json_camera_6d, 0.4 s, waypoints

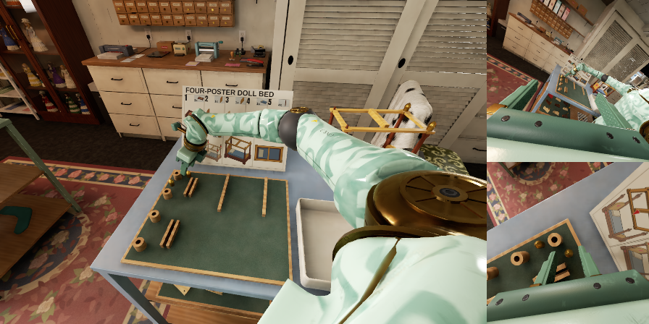R -201 20 739, -36 62 70, 37 -59 71, 40. L -479 263 -39, 21 -52 83, 92 -18 -34, 110. Base. Head -48 40. Camera 545, 0 -77 -64
{"right": {"position": [-0.201, 0.020, 0.739], "rotation": [-0.856, -0.516, 0.015, 0.370, -0.594, 0.714], "gripper": 0.040}, "left": {"position": [-0.479, 0.263, -0.039], "rotation": [-0.324, -0.838, -0.439, 0.923, -0.178, -0.341], "gripper": 0.110}, "base": [0.000, 0.000, 0.000], "head": [-0.838, 0.697]}

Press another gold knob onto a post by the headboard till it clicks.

{"right": {"position": [-0.202, 0.040, 0.756], "rotation": [-0.856, -0.516, 0.012, 0.370, -0.598, 0.711], "gripper": 0.040}, "left": {"position": [-0.479, 0.263, -0.039], "rotation": [-0.323, -0.838, -0.440, 0.923, -0.177, -0.341], "gripper": 0.110}, "base": [0.000, 0.000, 0.000], "head": [-0.837, 0.697]}
